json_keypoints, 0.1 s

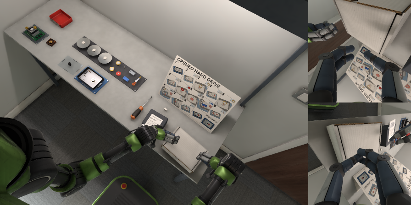R 523 -152 976, 3 66 -75, 4 75 67, 0, tips 0 -1 143, 12 3 145, -12 2 146. L 521 17 994, 50 -67 -54, 27 72 -64, 21, tips 0 18 143, 12 -20 145, -12 -20 145. Base. Camera 205 -35 2034, 35 23 -91, 62 -78 5
{"right": {"points": [519.4, -232.1, 1065.9, 522.6, -159.8, 969.6, 523.3, -144.9, 982.9], "thumb": [0.0, -1.0, 142.9], "index": [11.5, 3.3, 144.8], "middle": [-11.5, 2.2, 145.6]}, "left": {"points": [461.3, 97.6, 1059.1, 527.0, 31.8, 980.4, 515.9, 2.0, 1007.1], "thumb": [0.0, 18.3, 143.0], "index": [11.5, -20.3, 145.2], "middle": [-11.5, -20.3, 145.2]}, "base": [0.0, 0.0, 0.000]}

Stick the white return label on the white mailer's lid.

{"right": {"points": [524.8, -239.6, 1065.3, 527.7, -166.4, 969.8, 528.4, -151.6, 983.2], "thumb": [0.0, 4.1, 141.0], "index": [11.5, -0.1, 143.4], "middle": [-11.5, -3.6, 143.1]}, "left": {"points": [411.3, 106.5, 1046.9, 487.3, 51.7, 967.2, 486.3, 16.9, 1008.5], "thumb": [0.0, 25.8, 145.3], "index": [11.5, -25.4, 146.7], "middle": [-11.5, -25.4, 146.7]}, "base": [-0.1, -0.1, 0.000]}
